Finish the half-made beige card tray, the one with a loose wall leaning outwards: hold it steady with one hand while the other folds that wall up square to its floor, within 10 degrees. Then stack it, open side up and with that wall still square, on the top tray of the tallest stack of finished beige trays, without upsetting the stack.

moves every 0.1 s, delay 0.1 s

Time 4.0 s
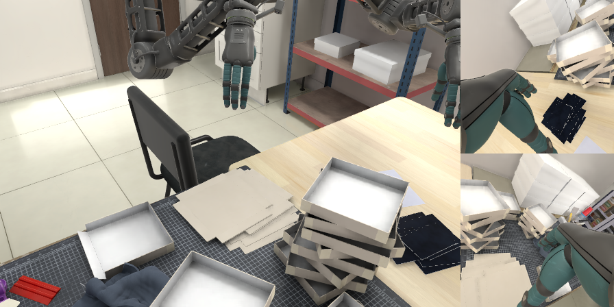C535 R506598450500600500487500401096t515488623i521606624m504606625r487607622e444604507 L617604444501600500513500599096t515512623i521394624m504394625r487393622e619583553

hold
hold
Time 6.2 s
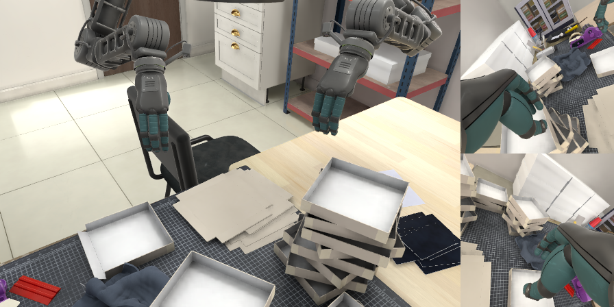C535 R458618428503600493511492401053t515514624i521582626m504582625r488581622e400600523 L540602420494599490559512580019t515470624i521437625m504436625r488435622e617585506

R470513486497495499500i500495500m500495500r500495500 L450515497498511502500t500501500i500498500m500499500e470521483
R469514487497495499500t500503500i500495500m500495500r500495500 L451518500498511502500t500504502i500496501
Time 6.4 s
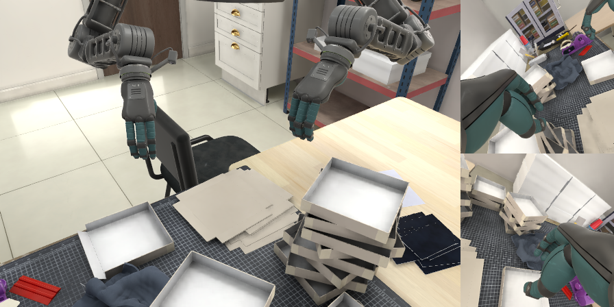C535 R452620425504599491514490402048t515516624i521579626m504579625r488578622e395599525 L529605419492599489565514574009t516464622i521440624m504438624r488435622e611589502

R469514487498495500500t500503500i500495500m500495500r500495500 L452521501498511502500
R470514486498495500500t500503500i500495500m500495500r500495500 L453523502498511502500
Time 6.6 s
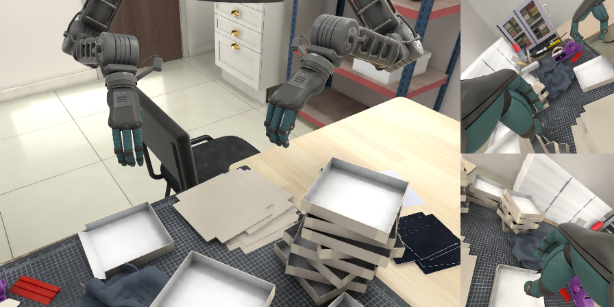C535 R445624422505599489518489402043t515518624i521576626m504575625r488575622e392596527 L519609420490599488571516569019t515470624i521436625m504436625r488435622e605593499

R471514486497494499500t500504500i500494500m500495500r500495500 L454524503498511502500t500501500
R470515487497494499500t500504500i500494500m500495500r500495500 L455526504499511502500
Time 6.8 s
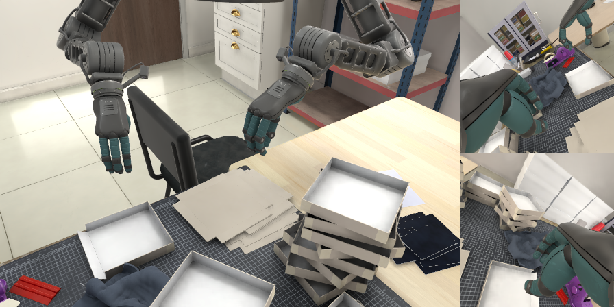C535 R439626419506599488522487403038t515520624i521572626m504572625r488572622e388594528 L509614420487598488576517562020t515471625i521435626m504435625r488435622e599596497

R470516487498495500500t500504500i500494500m500495500r500495500 L456528505499511502500
R471516486498495500500t500504500i500494500m500495500r500495500 L457529505499510502500
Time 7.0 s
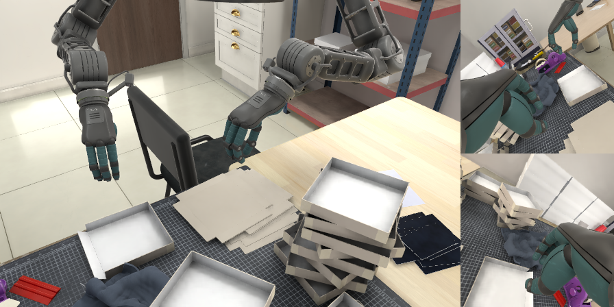C535 R432630416506599487526485405032t515522624i521569626m504569625r488569622e386592528 L499621421485598489581519555021t515471624i521435626m504435625r488435622e593598495

R471517486497495500500t500504500i500494500m500495500r500495500 L458531504499509502500
R471518487497495500500t500504500i500494500m500495500r500495500 L459531504500509501500
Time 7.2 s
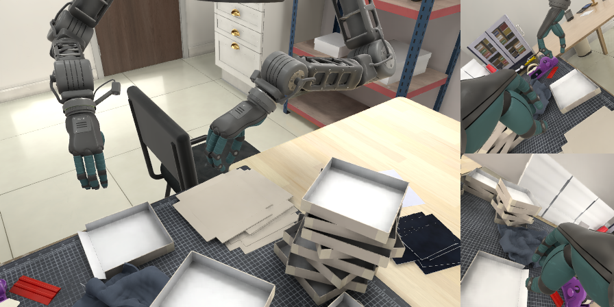C535 R426634413507599485530483406027t515524624i521565626m504566625r488566622e384590527 L490627422483598489584520550021t515471624i521435626m504435625r488435622e587600494

R472519487497494499500t500504500i500494500m500495500r500495500 L459532504500509501500
R473519486497494499500t500504500i500494500m500495500r500495500 L459532502499508502500
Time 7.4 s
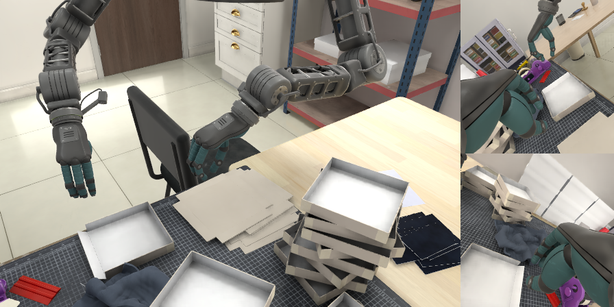C535 R420638410508598483534481408021t515526624i521561626m504563625r488563622e382589526 L481634423482598490588520544021t515471624i521435626m504435625r488435622e581601492

R474520487497495500500t500505500i500494500m500495500r500495500 L459532500500507502500
R477521488497495500500t500505500i500494500m500495500r500495500 L461530499500506501500
